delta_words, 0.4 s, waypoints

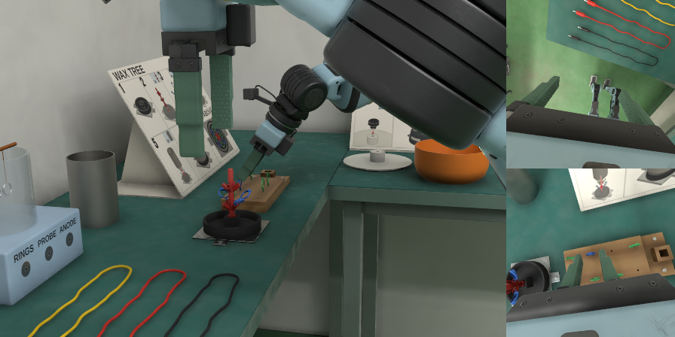R -23 352 1302, -55 82 15, 26 0 97, 31. L -45 124 617, 0 100 0, 17 0 99, 110. Base. Camera 416, -1 26 97, 100 2 0

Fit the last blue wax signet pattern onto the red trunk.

R left 11 down 16 away 3 tipaway 0 B500500500
